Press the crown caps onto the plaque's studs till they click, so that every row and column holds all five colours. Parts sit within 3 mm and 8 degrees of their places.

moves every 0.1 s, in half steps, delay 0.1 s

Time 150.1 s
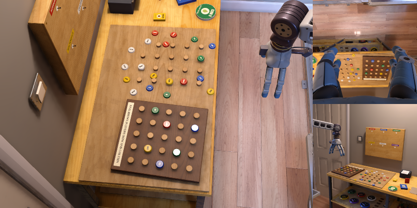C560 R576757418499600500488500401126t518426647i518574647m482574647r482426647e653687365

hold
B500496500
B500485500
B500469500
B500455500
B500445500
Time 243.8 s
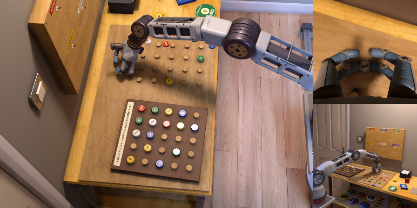C560 R443835484451587489477500597019t518483631i518519631m482520631r482480631e558760456

R500504500t500494499i500496498m500495498r500505498
R500500500t500498497i500491495m500490495r500510495
R500494500t500504496i500486493m500484492r500516492
R500482500t500506496i500489494m500484491r500516491
R501470498t500504498i500494497
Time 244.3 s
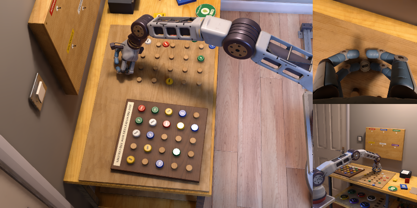C560 R443835484451587489477500597009t518483627i518508626m482520631r482480631e558760456

R509462492500498500500
R517462484i500500501
R514472488
hold
hold
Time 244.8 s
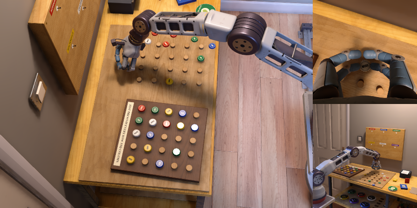C560 R445826482451586488476500597003t518486626i518505624m482520631r482480631e561752454

hold
R514492488500496500500
R532482472500494500500
R549476454500492500500
R564484442498490499500
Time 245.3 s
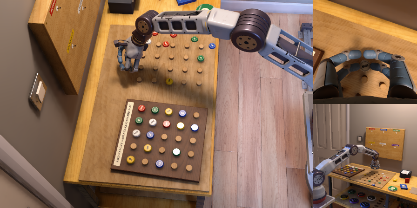C560 R450824478451586487474500596003t518486626i518505625m482520631r482480631e563746453

R577488432498488499500
R583492427501488498500
R585496426501488498500
R585498426498490499500
R585498426498490499500
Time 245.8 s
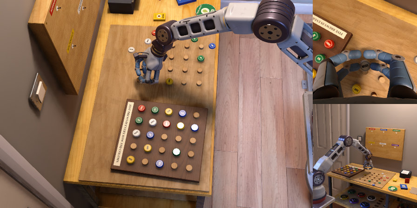C560 R470822460453586482464500593003t518486626i518505625m482520631r482480631e576724444

R584500423501488498500
R586500424501488498500
R585500426499488498500
R585500426498488499500
R583500425500488500500
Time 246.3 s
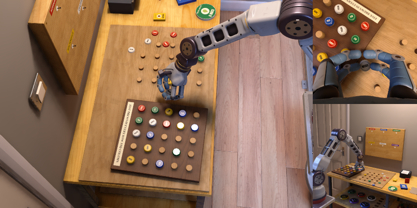C560 R492822440455586477455500589003t518486626i518505625m482520631r482480631e589709435

R586498424501488498500
R583500427499490498500
R571500440498490499500
R554500452500492500500
R535506469501494498500
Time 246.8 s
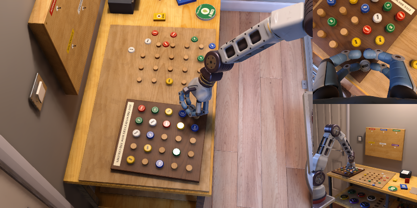C560 R513822422457586473447500585003t518486626i518505625m482520631r482480631e602699427

R518512482
R506516494
R502512499
R499508502
hold
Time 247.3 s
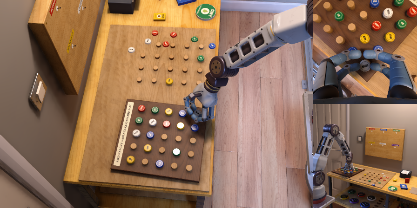C560 R517825418458587473445500584003t518486626i518505625m482520631r482480631e603698425

hold
hold
R498510501t500499501i500501500m500485492r500515492
R496520501t500498503i500506503m500490496r500510496
R496524501t500497504i500511505m500496499r500504499
R498518501t500497504i500512506m500498500r500501500
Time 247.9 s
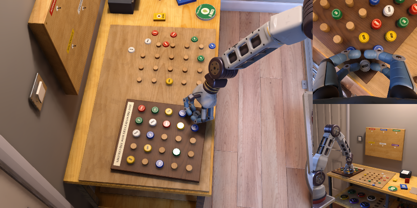C560 R516827419459587473445500584007t518484628i518508626m482520631r482480631e601700425

Rt500498502
Rm500498499r500502499
Ri500502500
Rm500497499r500503499
Rt500498500i500502500m500498499r500502499
Rt500495500i500505500m500502499r500498499
R500498500m500503499r500497499
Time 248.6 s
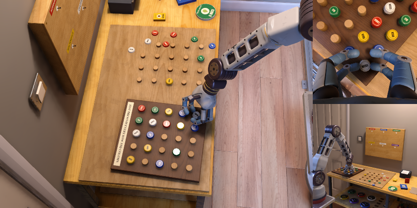C560 R516829419458587473445500584022t518481631i518519631m482520631r482480631e599701426

R500490500r500497499
R500482500r500498500
R500486500
hold
hold
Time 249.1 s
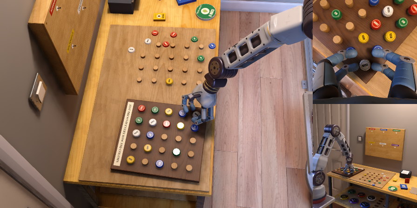C560 R516827419458587473445500584030t518477631i518523631m482523630r482477630e601700425

R498498499t500503500i500498500m500499500r500501500
R498496499t500506500i500495500m500495500r500505500
R500496500
Rt500504500i500495500m500495500r500505500
Rt500502500i500495500m500495500r500505500
R500504500t500502500i500495500m500495500r500505500
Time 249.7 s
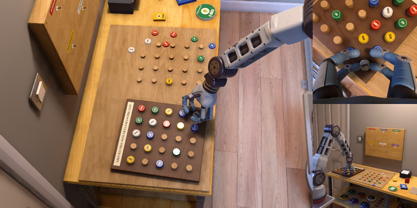C560 R516826419458587473445500584019t518483631i518518631m482518630r482482630e601699425

R500510500t500502500i500495500m500495500r500505500
R500516500t500503500i500495500m500495500r500505500
R500528500t500504500i500495500m500495500r500505500
R500538500t500504500i500495500m500496501r500504501
R502538501t500504500i500495500m500497502
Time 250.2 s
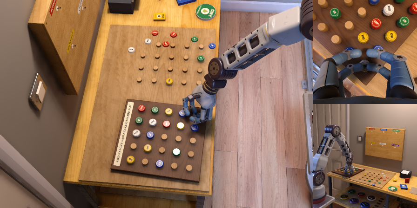C560 R515828419458587473445500584007t518487631i518510631m482511628r482488628e600700426

Rt500504500i500495500r500502503
Rt500504500i500496500m500498503r500502503
R502534499t500505500i500497500
R502530499t500496500i500507500m500502504r500500504
R502508499t500492499i500510499m500506504r500496504
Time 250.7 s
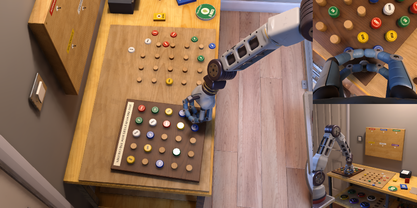C560 R515829419459588474445499584000t518492631i518506631m482511627r482487627e599701425

R503486503t500488500i500513499m500512504r500492505
R507474517t500488501i500513500m500517504r500486505
R510472536t500489501i500513500m500516502r500485502
R515478559t500489500i500512500m500511500r500488499
R520484579498500501500t500491500i500509500
